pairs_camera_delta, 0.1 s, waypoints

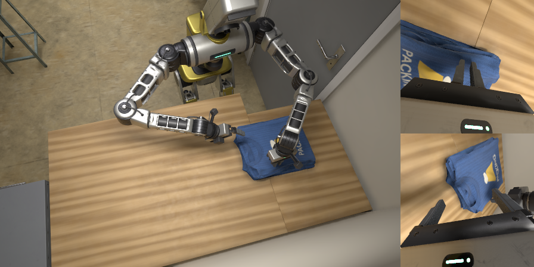R 140 17 1149, 68 19 71, 73 -28 -63, 110. L 345 134 1159, 3 52 85, -94 30 -15, 14. Base. Camera 1223, 3 -38 -93

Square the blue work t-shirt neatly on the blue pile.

R: position x=+0 y=+0 z=+0 rotation rx=-0.3 ry=-0.4 rz=+0.2 | L: position x=+1 y=+5 z=+7 rotation rx=+0.0 ry=+0.0 rz=+0.0 | base forward=+0 left=+0 turn_left=+0.0
